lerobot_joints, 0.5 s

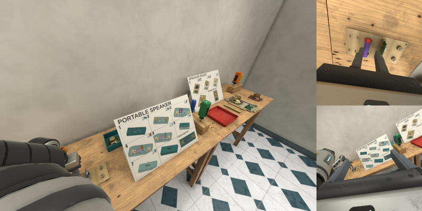R joints -25 40 59 139 -45 73 -26, 264 -243 404, 42 91 -7, 87 -42 -25, 110. L joints -57 14 56 132 -130 95 41, 69 451 61, -1 0 -100, 92 -39 -1, 30. Torso joints 468. Base. Head 34 34. Camera 113 50 560, 68 47 -56, 57 -83 0
{"right_j1.pos": -24.9, "right_j2.pos": 39.7, "right_j3.pos": 59.0, "right_j4.pos": 138.7, "right_j5.pos": -44.6, "right_j6.pos": 73.3, "right_j7.pos": -25.7, "right_grip.pos": 100, "left_j1.pos": -56.8, "left_j2.pos": 14.2, "left_j3.pos": 55.8, "left_j4.pos": 131.9, "left_j5.pos": -129.9, "left_j6.pos": 95.4, "left_j7.pos": 41.1, "left_grip.pos": 27, "t1.pos": 468.3, "forward.pos": 0.0, "left.pos": 0.0, "turn_left.pos": 0.0, "pan.pos": 34.4, "tilt.pos": 34.4}

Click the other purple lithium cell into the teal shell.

{"right_j1.pos": -24.9, "right_j2.pos": 39.8, "right_j3.pos": 59.0, "right_j4.pos": 138.7, "right_j5.pos": -44.6, "right_j6.pos": 73.3, "right_j7.pos": -25.6, "right_grip.pos": 100, "left_j1.pos": -56.7, "left_j2.pos": 11.3, "left_j3.pos": 55.2, "left_j4.pos": 130.9, "left_j5.pos": -131.6, "left_j6.pos": 93.2, "left_j7.pos": 38.1, "left_grip.pos": 27, "t1.pos": 467.8, "forward.pos": -0.3, "left.pos": -0.1, "turn_left.pos": 0.0, "pan.pos": 34.6, "tilt.pos": 34.5}
